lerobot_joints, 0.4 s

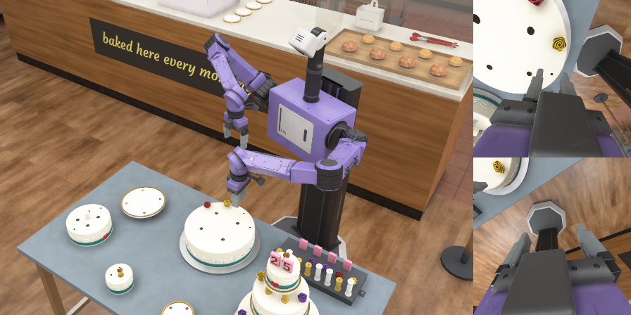R joints 150 44 58 130 -22 -93 97, 335 -130 1006, 0 0 -100, 0 -100 0, 94. L joints 105 28 75 102 -50 -95 28, 465 50 877, 0 -1 -100, -95 -30 0, 36. Torso joints 664. Base. Camera 1371 1136 2202, -50 -61 -62, -78 63 1
{"right_j1.pos": 150.1, "right_j2.pos": 44.5, "right_j3.pos": 57.9, "right_j4.pos": 130.2, "right_j5.pos": -21.8, "right_j6.pos": -93.0, "right_j7.pos": 96.9, "right_grip.pos": 100, "left_j1.pos": 104.7, "left_j2.pos": 27.8, "left_j3.pos": 75.0, "left_j4.pos": 102.1, "left_j5.pos": -50.2, "left_j6.pos": -94.6, "left_j7.pos": 27.6, "left_grip.pos": 38, "t1.pos": 663.6, "forward.pos": 0.0, "left.pos": 0.0, "turn_left.pos": 0.0}

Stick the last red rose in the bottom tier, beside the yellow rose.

{"right_j1.pos": 150.1, "right_j2.pos": 44.4, "right_j3.pos": 57.9, "right_j4.pos": 130.2, "right_j5.pos": -21.8, "right_j6.pos": -93.1, "right_j7.pos": 96.9, "right_grip.pos": 100, "left_j1.pos": 106.8, "left_j2.pos": 50.0, "left_j3.pos": 72.2, "left_j4.pos": 117.4, "left_j5.pos": -52.9, "left_j6.pos": -96.7, "left_j7.pos": 22.1, "left_grip.pos": 38, "t1.pos": 663.5, "forward.pos": -0.1, "left.pos": 0.0, "turn_left.pos": 0.0}
